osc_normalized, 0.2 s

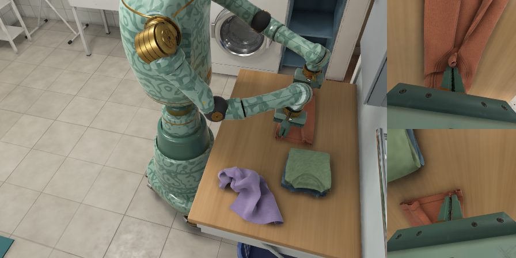R 474 -118 823, -12 0 -99, -99 0 12, 5. L 526 113 831, -12 0 -99, -99 1 12, 3. Base. Camera 438 -1022 1790, -24 64 -73, 96 28 -6

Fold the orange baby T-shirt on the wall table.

[-0.003, 0.002, -0.001, 0.015, -0.011, 0.013, 0.89, -0.002, 0.003, -0.012, -0.008, -0.020, -0.001, 1.00, 0.000, 0.000, 0.000]
